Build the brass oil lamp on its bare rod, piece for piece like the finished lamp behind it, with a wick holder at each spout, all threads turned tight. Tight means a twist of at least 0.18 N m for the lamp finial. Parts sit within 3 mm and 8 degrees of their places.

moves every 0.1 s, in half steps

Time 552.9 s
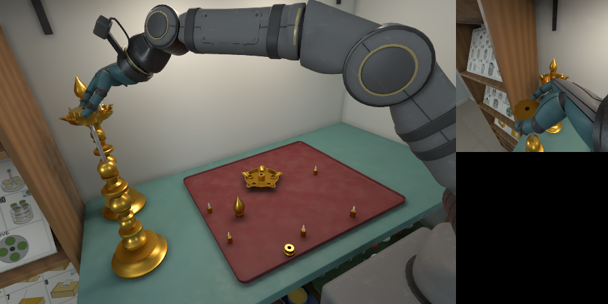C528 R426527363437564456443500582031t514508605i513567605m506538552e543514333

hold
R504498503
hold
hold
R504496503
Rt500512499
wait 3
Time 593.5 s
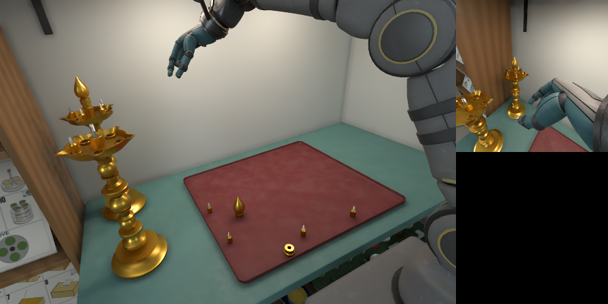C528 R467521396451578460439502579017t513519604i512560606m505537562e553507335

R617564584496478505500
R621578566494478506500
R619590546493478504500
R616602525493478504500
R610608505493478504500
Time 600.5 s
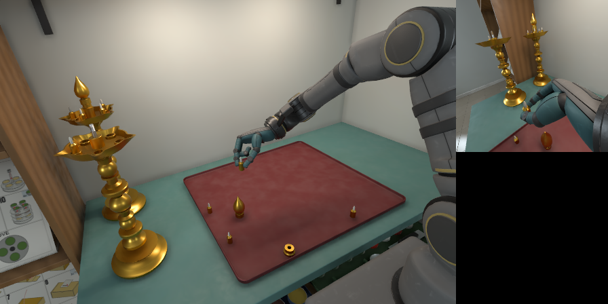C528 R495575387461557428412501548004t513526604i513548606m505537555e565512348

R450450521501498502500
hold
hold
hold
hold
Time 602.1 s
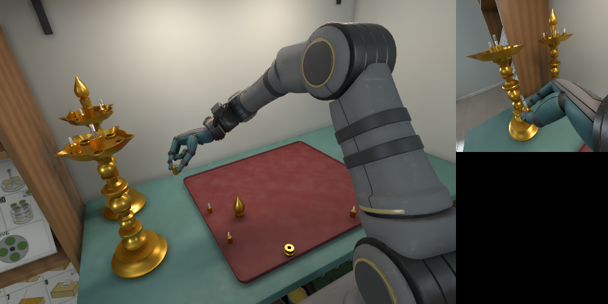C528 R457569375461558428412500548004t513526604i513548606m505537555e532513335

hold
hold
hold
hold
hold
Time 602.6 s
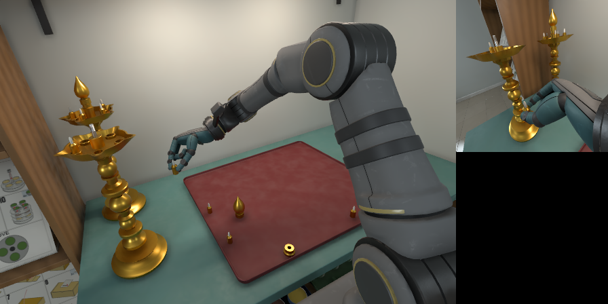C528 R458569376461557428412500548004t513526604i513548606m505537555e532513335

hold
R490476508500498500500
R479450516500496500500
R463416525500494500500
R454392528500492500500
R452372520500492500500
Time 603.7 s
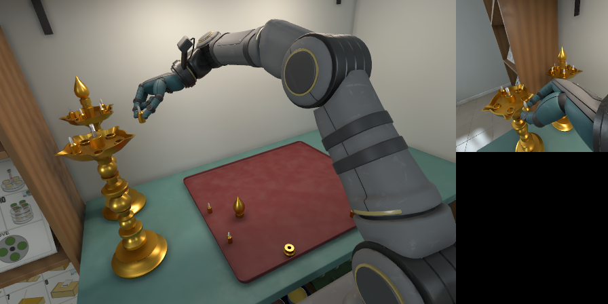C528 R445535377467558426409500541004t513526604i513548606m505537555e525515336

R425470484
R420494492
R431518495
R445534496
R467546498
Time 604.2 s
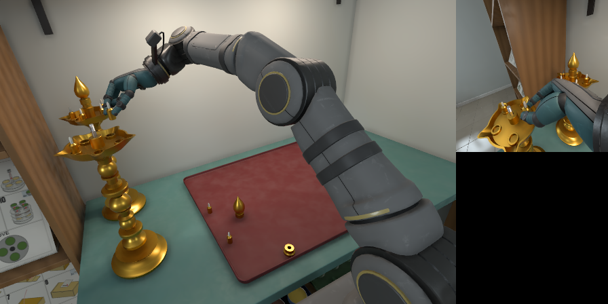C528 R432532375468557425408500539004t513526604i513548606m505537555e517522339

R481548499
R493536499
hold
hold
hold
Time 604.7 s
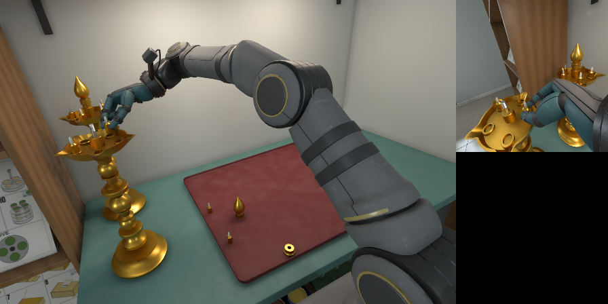C528 R428540374468557425408500540004t513526604i513548606m505537555e517523339

hold
R501500502
R501500502500498500500
hold
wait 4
R500502500
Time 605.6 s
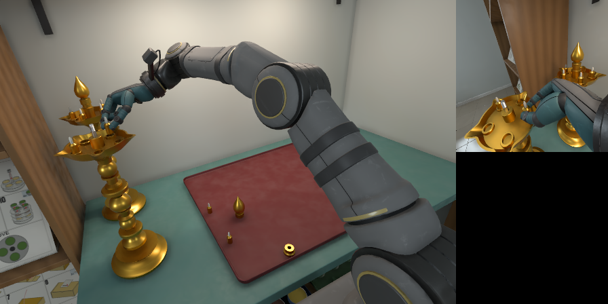C528 R428540374468557424408500539004t513526604i513548606m505537555e516523340

R497504499t502507498m500500499
R497506499
R498506501
R501508502
R501508502
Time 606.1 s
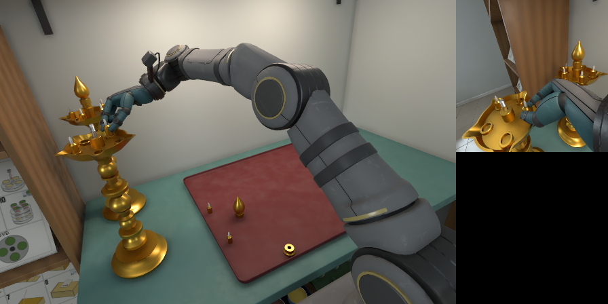C528 R428541374468557424408500539004t514526604i513548606m505537554e516524340

R503508501
R503508501
hold
hold
hold
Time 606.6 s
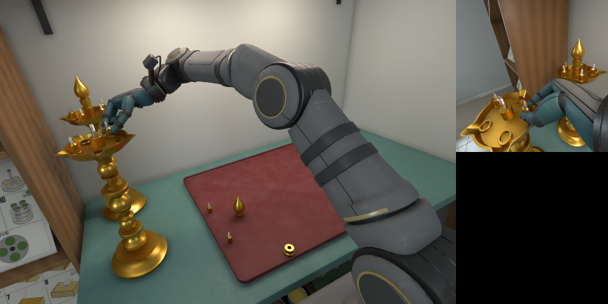C528 R428542374468557424408500539004t514526604i513548606m505537554e516524340

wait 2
Rt500503500i501496499
Rt499500500i500499500
Rt500499500i500501500
Rt500499500i499502500
Rt500498500i499503500
Rt500497500i499503500
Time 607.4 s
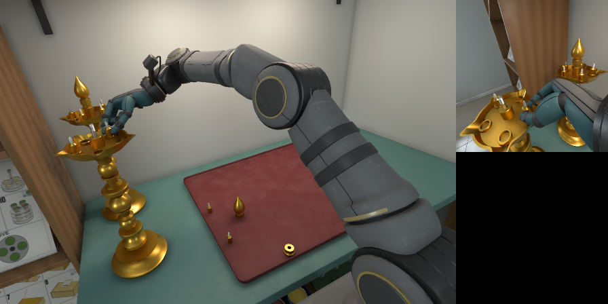C528 R428543374468557424408500539007t514524605i513550606m505537554e516524340

Rt500492500i500510500m500499502
Rt500495500m500500504
Rt500498500i500508500m500500503
Ri499506500m500500502
Rt499501500m500500502
Ri499505500
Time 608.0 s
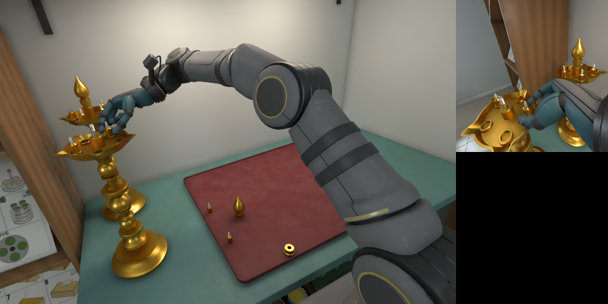C528 R428542374468557424408500539016t513519605i513559605m505537559e516523340

Rm500500502
Rm500500502
R504490511i499504500m500500502
R511472528m500500502
R524466548m500500502
R542474564502502499500i499501500
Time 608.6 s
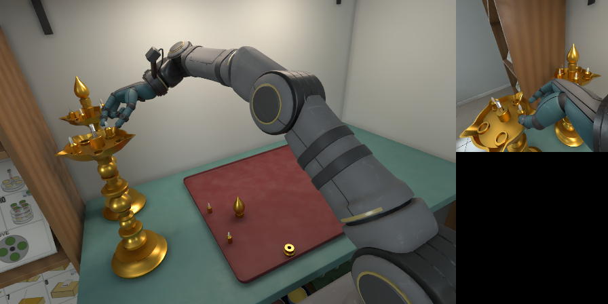C528 R430539378468558425408500539018t513519605i512563605m505536562e515526342

R559504566504504498500i500498500
R573546562505506497500i500497500
R581582556507506496500
R587604550509508495500
R589614545511508494500
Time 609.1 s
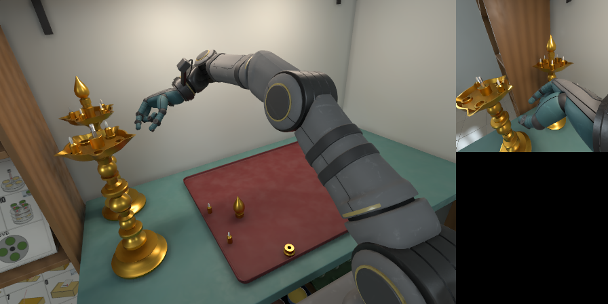C528 R444550390466561428410500543016t512519605i512560605m505536562e521528346

R592618538511510494500
R594620526512510493500
R596620513512510493500
R598618496513512491500e540462478
R599614477513512491500e538458470
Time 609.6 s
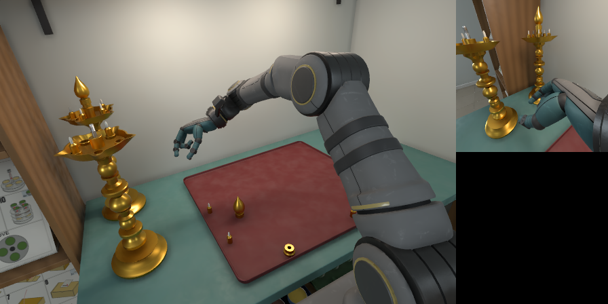C528 R462574394464568436413501549016t512519605i512560605m505536562e530522344

R599610459515514490500
R599604443517514489500
R598600433517514489500
R597598424517514489500
R587600422517514489500
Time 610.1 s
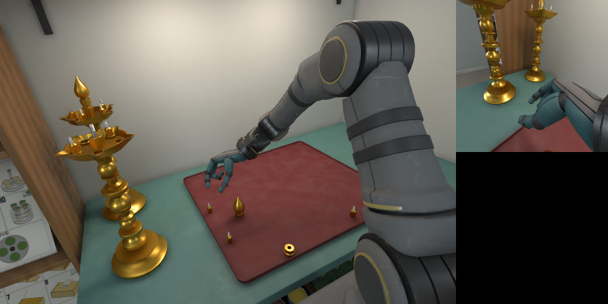C528 R480594383463576447418500558016t512519605i512560605m505536562e538513336

R573604425517514489500
R552600437515512490500
R529590452
R511568471
R503542485
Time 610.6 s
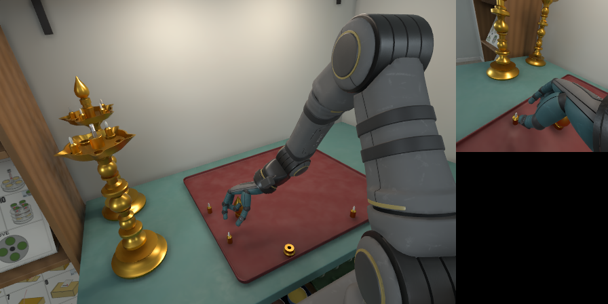C528 R488611373463582456422499563016t512519605i512560605m505536562e541512334

hold
hold
hold
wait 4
R493518492
R488536486
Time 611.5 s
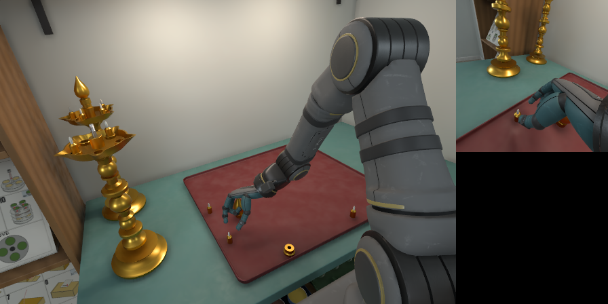C528 R488613372464582456422500563016t512519605i512560605m505536562e541513336

R483548482
R484546484499500498500
R489532488
hold
hold
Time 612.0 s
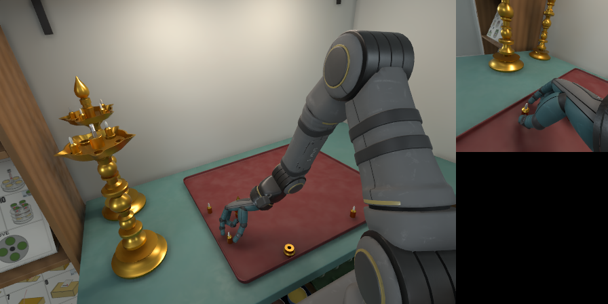C528 R485621369464582455422500563016t512519605i512560605m505536562e541516340

hold
hold
R500500500t500503500i500497500
Rt500506500i500495500
Ri500495500
Rt500505500i500495500
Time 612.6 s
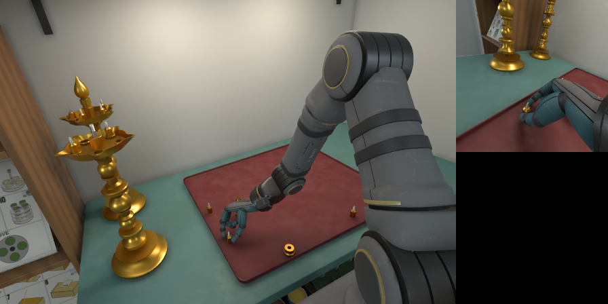C528 R485621369464582455422500563009t513524605i513556605m505536562e541516340

Rt500505500i500495500
Rt500505500i500495500
Rt500505500i501494500
Rt500501500i500497500
Rt501505498i501495498m500500499
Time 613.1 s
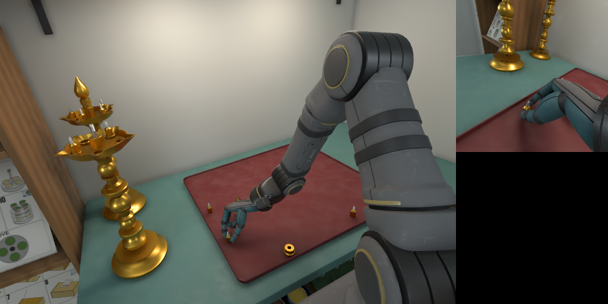C528 R485621369464582455422500563004t513528605i513551606m505536562e541516340

Rt501508497i501493497m500500497
R500496500
R501474502t500509498i501493498m500500497
R501444502t500508498m500500497
R501412502i501492498
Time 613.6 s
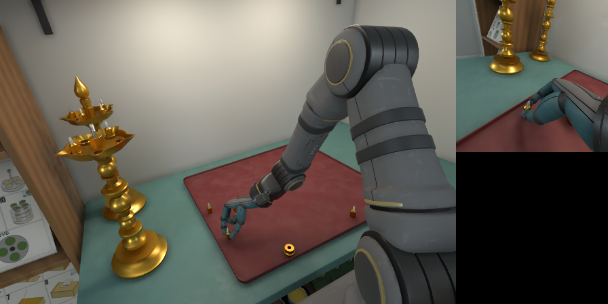C528 R485616369464582456422500563002t513529605i513551605m505537558e541515338

R497390504m500500497
R487378509500494500500
R474372519498490501500
R458368532498484501500m500501498
R446366543498482501500
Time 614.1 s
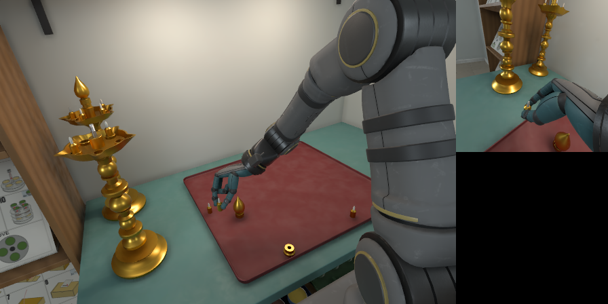C528 R481593372466582454419500559002t512529605i513551606m505537555e539506325

R438366550500480500500
R433366553500480500500
R432366551500480500500
R434364546500482500500t501507498i501493498
R438360532500486500500t501506498m500499501
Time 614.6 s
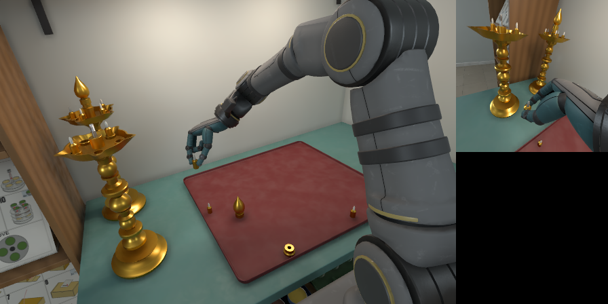C528 R468567382473582450412501547003t513529605i513551606m505538554e536507326

R441358514500490500500t501507498
R449356490501496502500t501506498
R456356470499504503500t501507498
R466358450499518503500t501506498
R470362437498530501500t501506499i501494499
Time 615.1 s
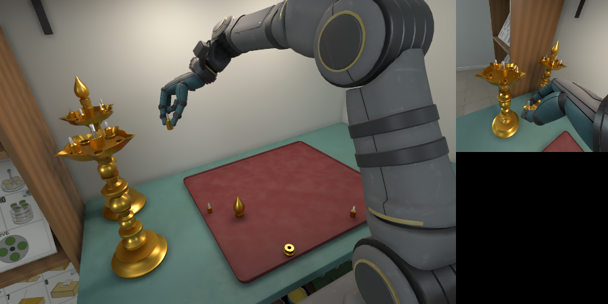C528 R459540378472582450413500549002t513529604i513551606m505537555e533506324

R471380434500540500500t501505499i501495499m500500501
R465400437500546500500i501494498
R456430449501550502500t501507498i501493498
R446456459501552502500
R440480469501554502500t501508498i501492498m500500499
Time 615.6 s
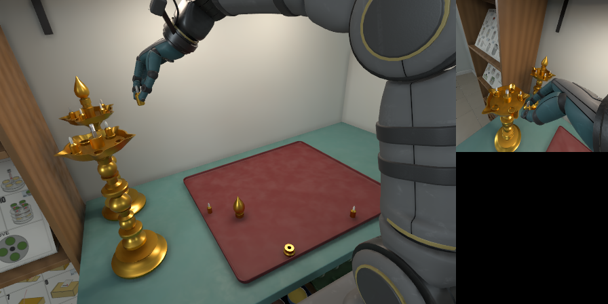C528 R450524368459582461432500573002t513529605i513551606m505537556e535501308

R440498478501554502500t501506498i501494498
R443508483501554502500i501493498
R447516486501554502500t500507498
R457528489501550502500t500508498i501492498
R467542491501546502500
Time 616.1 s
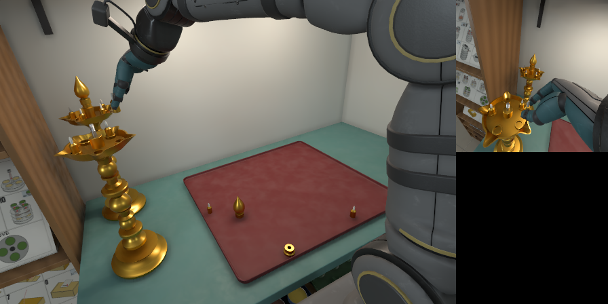C528 R440527365448582478461500592002t513529605i513551606m505537555e535500302

R480552493501536502500m500501499
R489556497501524502500t501507498i501493498
R495558498500514500500t501505499i501495498m500500501
R498554501
R498540501m500499502
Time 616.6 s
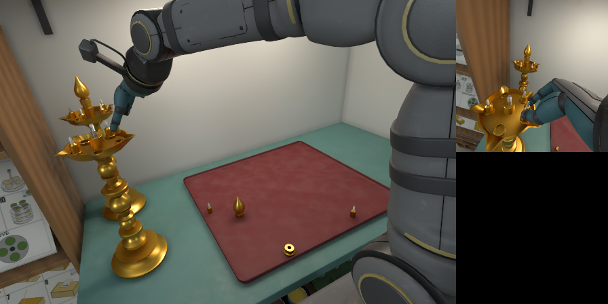C528 R437537365445582486475500597003t513528605i513551606m505537556e535500300

hold
hold
R501502502
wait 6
R504500503
R504504503
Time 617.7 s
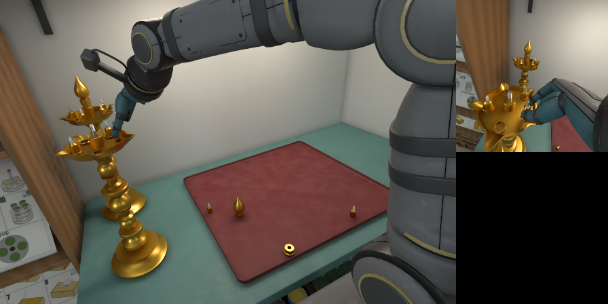C528 R437539365445582486475500597003t513528605i513551605m505537556e535500300

R505506502
R504508503
R503508501
R501508502
R501508502
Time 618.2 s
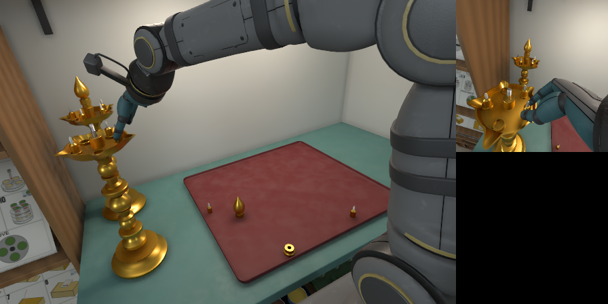C528 R437541365445582486475500597003t513528605i514551605m505537556e535500300

R501508502
R501506502
R501504502
hold
hold
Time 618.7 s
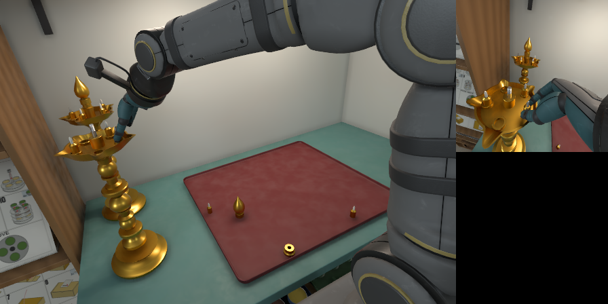C528 R437542365445582486475500597003t513528605i514551605m505537556e535500300

hold
R501500506500492500500
R499500510500484500500
R497500515500476500500
R495500521500470500500
R494500522500466500500
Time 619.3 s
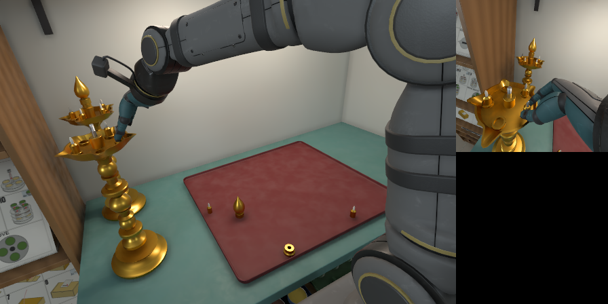C528 R437542366447582480465500594003t514528605i514551605m505537556e534500302

R492500523498462501500
R490500524498458501500t500507498
R487500526499456503500t500508498i500494499
R484500525501454502500t501508497m500501499
R483500523501454502500t501509497i501493498
